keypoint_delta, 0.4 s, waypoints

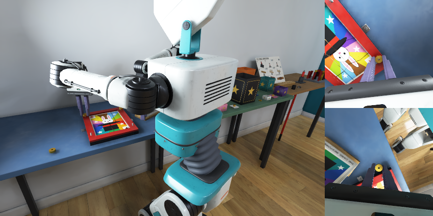R -88 428 826, 1 100 0, -12 0 -99, 25. L -429 455 896, 0 100 0, -100 0 2, 24. Base. Camera 1323, 1 42 91, 100 -3 0

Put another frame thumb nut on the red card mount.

R439500472475500489521500513 L500502501506500498494500498
